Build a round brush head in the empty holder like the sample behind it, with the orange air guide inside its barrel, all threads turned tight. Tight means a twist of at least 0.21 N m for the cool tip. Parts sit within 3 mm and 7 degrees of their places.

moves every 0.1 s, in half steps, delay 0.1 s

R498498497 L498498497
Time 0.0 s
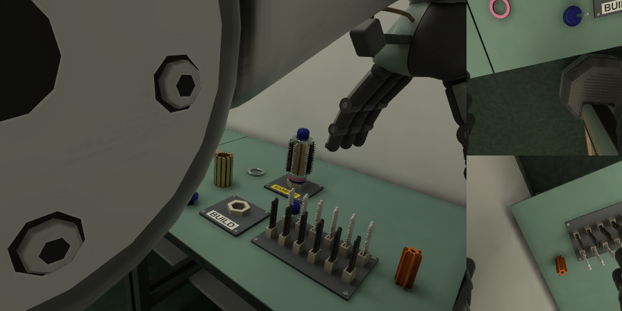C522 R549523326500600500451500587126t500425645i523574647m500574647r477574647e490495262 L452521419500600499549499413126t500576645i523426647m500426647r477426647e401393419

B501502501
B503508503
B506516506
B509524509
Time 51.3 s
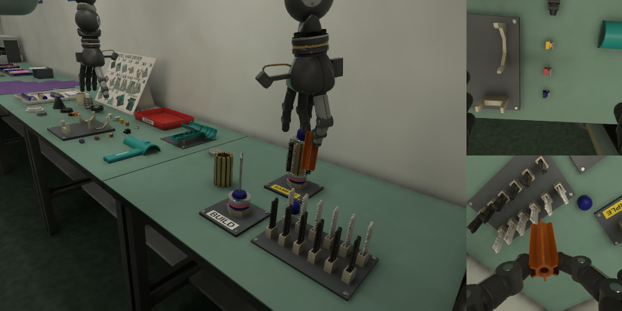C522 R534537394518598504477501597014t500482644i523578645m500514646r477578645e523444322 L381550529500600500571499430126t500576645i523426647m500426647r477426647e332422515

R406488572e527474594
R413490566501496502500e520460602
R429492551e512462588
R450492535501498502500e506476565
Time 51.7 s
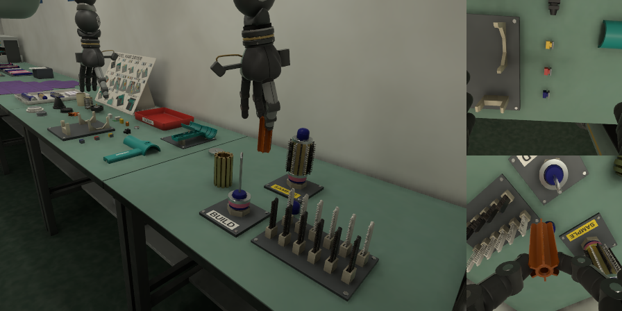C522 R516535408518598504474500597014t500482644i523578645m500514646r477578645e527437342 L381550530500600499571499430126t500576645i523426647m500426647r477426647e331422515

R470496519
hold
R499500498
R501498498
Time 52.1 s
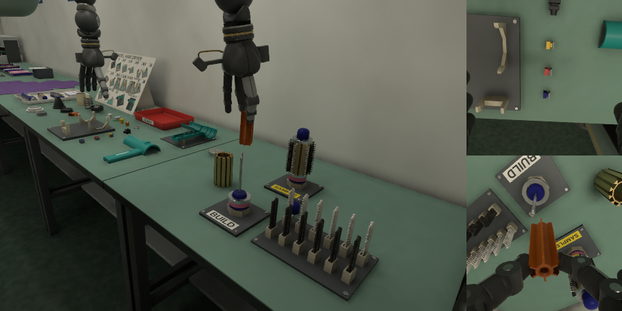C522 R512535411517598504473500596014t500482644i523578645m500514646r477578645e528436347 L381550530501600500571499430126t500576645i523426647m500426647r477426647e332422515

hold
hold
hold
R496502495
R495504489501500498500
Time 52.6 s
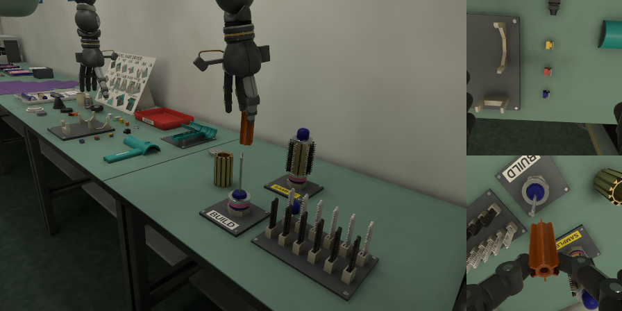C522 R512535411517598505473500596014t500482644i523578645m500514646r477578645e528436346 L381550530501600499571499430126t500576645i523426647m500426647r477426647e332422515

R494504487
R495504489504500499500
R493504490
R493504490502500499500
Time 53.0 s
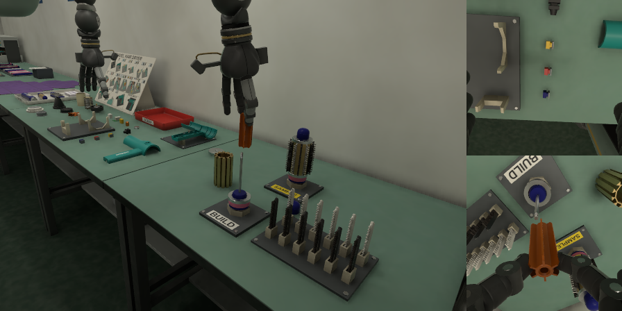C522 R511536409518598506473499596014t500482644i523578645m500514646r477578645e528437344 L381550530501600499571499430126t500576645i523426647m500426647r477426647e331422515

R495504489501500498500
R495506489
R495508491502500499500
R496508495
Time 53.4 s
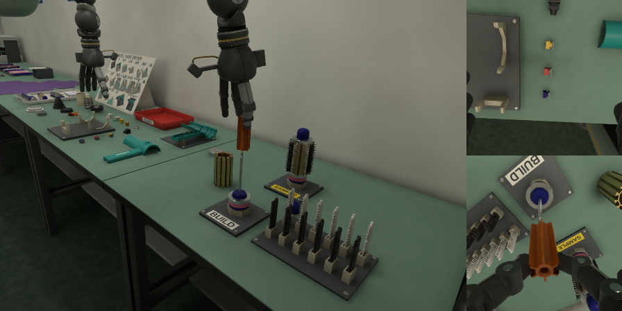C522 R510537407519598507473498596014t500482644i523578645m500514646r477578645e527438342 L381550530501600499571499430126t500576645i523426647m500426647r477426647e332422515

R499510496
R499510498
R499508498
hold
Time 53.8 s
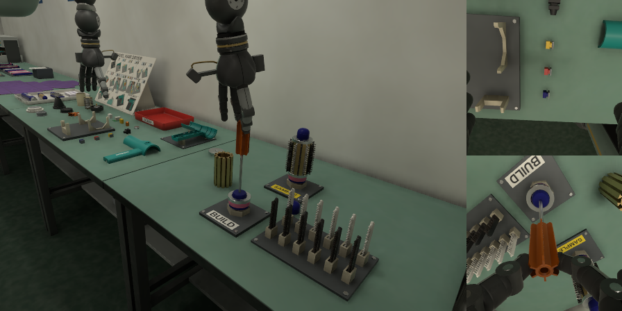C522 R510540407519598508473498596014t500482644i523578645m500514646r477578645e528440343 L381550530501600500571499430126t500576645i523426647m500426647r477426647e332422515

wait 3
R499500496
hold
hold
R499522496
